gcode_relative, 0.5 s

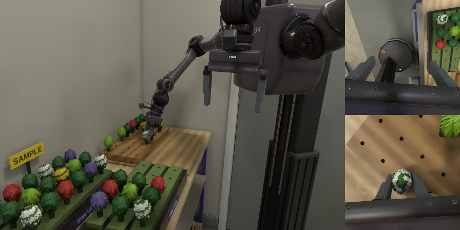R 422 -420 86, 38 9 -92, 24 -97 0, 38. L 332 258 417, 0 0 -100, 72 -70 0, 110. Base. Camera 616 760 546, -26 -93 -28, -96 26 2

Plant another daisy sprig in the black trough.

T1 G91 G1 X9.7 Y29.7 Z80.0 A0.2 B0.1 C-0.3 S32.5
T2 G91 G1 X-0.2 Y-0.3 Z0.1
